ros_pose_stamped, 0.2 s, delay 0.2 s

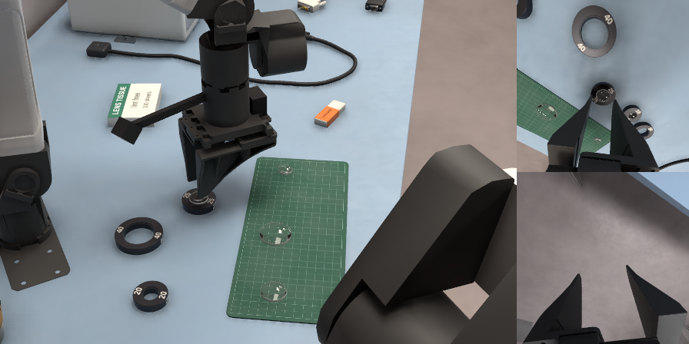R 396 -294 116, 0 2 -100, 1 100 2, 75. L 278 250 38, -1 0 -100, 3 100 0, 35. Camera 30 -460 626, 34 72 -61, 90 -44 -2
right_pose: {position: {x: 0.3962, y: -0.2939, z: 0.1160}, orientation: {x: 0.005, y: 1.000, z: 0.010, w: 0.001}}
right_gripper: {position: 0.0750}
left_pose: {position: {x: 0.2775, y: 0.2497, z: 0.0385}, orientation: {x: -0.016, y: -1.000, z: 0.001, w: 0.006}}
left_gripper: {position: 0.0351}

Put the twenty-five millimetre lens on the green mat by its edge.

left_pose: {position: {x: 0.2763, y: 0.2509, z: 0.0360}, orientation: {x: -0.018, y: -1.000, z: 0.001, w: 0.004}}
